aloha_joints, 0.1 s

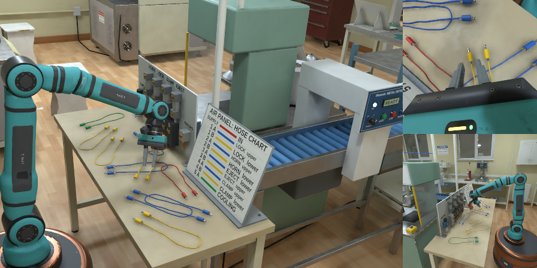R joints 16 2 116 -21 83 -43, 521 -213 59, -40 -26 -88, -55 83 0, 26. Camera -533 -1411 984, 68 59 -44, 68 -73 5
[0.273, 0.029, 2.026, -0.373, 1.441, -0.743, 0.24]

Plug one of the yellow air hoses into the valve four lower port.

[0.293, 0.021, 2.079, -0.396, 1.388, -0.743, 0.24]
